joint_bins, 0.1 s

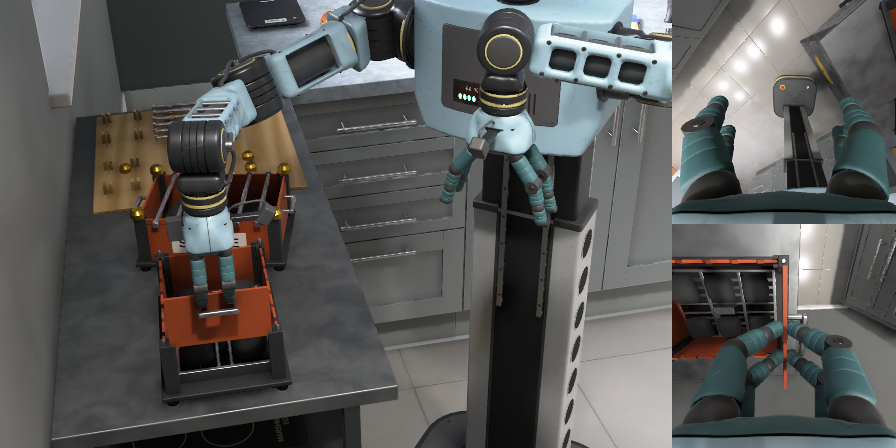R joints 79 25 -63 58 -110 101 168, 614 -212 180, 3 2 -100, 77 64 4, 0, tips 19 -6 131, 19 8 130, -19 8 131, -19 -6 130. L joints 111 40 -88 111 -69 98 -16, 397 109 296, 0 0 -100, 0 -100 0, 112, tips 19 66 131, 19 -66 131, -19 -66 131, -19 66 131. Torso joints 791. Base. Camera 1498 511 960, -74 -44 -51, -49 87 -4

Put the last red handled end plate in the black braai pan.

125 128 127 128 127 125 128 0 128 128 128 128 128 128 128 128 128 128 128 128 128 128 128 128 128 128 128 255 128 128 128 128 128 128 128 128 128 128 128 128 128 128 128 128
